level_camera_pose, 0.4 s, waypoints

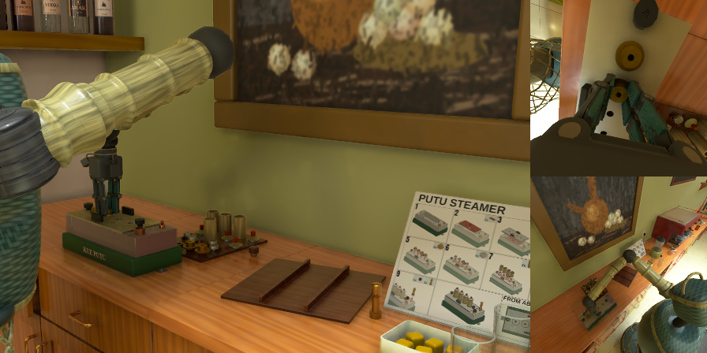R -452 402 1635, -1 100 0, 68 1 74, 24. Base. Camera 536, 0 19 98, 100 -1 0
R387601659499600500568501574024 B500500500

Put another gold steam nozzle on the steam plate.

R387602659499600500568501574038
